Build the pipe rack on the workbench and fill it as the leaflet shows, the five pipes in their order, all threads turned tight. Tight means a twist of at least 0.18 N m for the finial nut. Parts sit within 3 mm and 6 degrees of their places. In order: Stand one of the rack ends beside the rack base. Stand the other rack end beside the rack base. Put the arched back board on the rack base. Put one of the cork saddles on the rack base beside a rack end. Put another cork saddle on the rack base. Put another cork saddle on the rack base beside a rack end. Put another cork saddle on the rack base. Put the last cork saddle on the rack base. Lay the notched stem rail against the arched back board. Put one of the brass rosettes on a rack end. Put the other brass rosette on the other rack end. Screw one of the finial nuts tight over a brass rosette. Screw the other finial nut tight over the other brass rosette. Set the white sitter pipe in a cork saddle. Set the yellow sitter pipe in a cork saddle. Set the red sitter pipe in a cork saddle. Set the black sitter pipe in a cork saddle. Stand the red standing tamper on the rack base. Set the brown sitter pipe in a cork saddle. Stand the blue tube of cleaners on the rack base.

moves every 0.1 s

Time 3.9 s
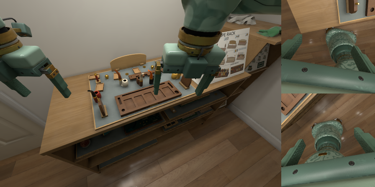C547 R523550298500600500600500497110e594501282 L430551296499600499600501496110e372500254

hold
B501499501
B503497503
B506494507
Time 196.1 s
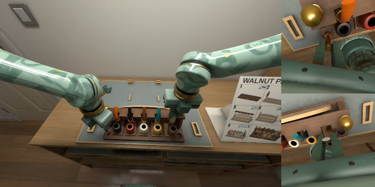C547 R531588302500600500600500497014e596506284 L460598293500600499584500446015e394513289

R500500501
R500500503
R500501505
R500503506
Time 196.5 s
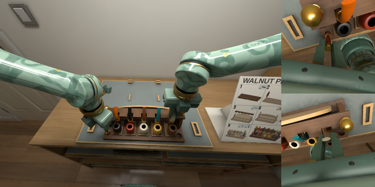C547 R531588303500600500600500497014e595506285 L460598293500600499584500446015e394513289

R500505505
R500506503
R500506501
R500506500
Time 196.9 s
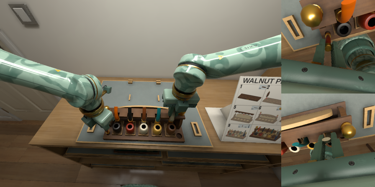C547 R531591305500600500600500497014e595508286 L460598293500600499584500446015e394513289

R500504500
hold
R500500499
hold
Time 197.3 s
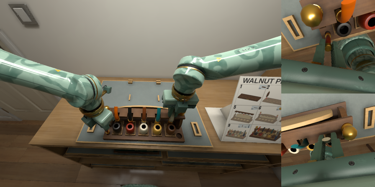C547 R531592305500600500600500497014e595509286 L460598293500600499584500446015e394513289

hold
R500500499500500500511
hold
R500500500
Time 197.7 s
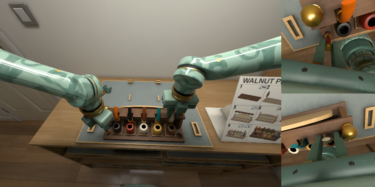C547 R531592305500600500600500497025e595509286 L460598293500600499584500446015e394513289

hold
R500494500 L500500500
R500484499 L500502500500500501500
R503474504500501500500 L500504499
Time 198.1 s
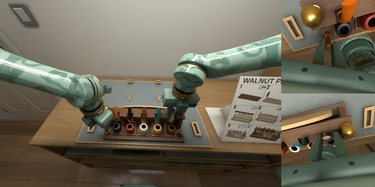C547 R531589305500600500600500497025e595507285 L460599293499600499584500446015e395513290

R508467514500503500500 L500506499
R514468525500506500500 L500507499
R520475534500509500500 L500507500
R525483541500511500500 L500507500
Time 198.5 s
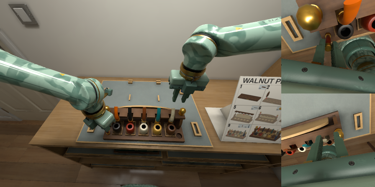C547 R536576315499600500599501488025e598502281 L460602293499600499584500446015e395515291

R527490544500511500500 L500507499
R526495543500512500500 L500506499
R526498544500513499500 L500504500
R527499545500513499500 L500503500
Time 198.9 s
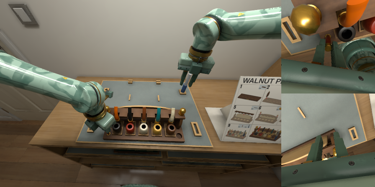C547 R548573335499600499595501470025e597504283 L460605293499600499584500446015e396517292

R527501544501512499500
R526502544501512499500
R527504545501512500500
R524507540501510500500
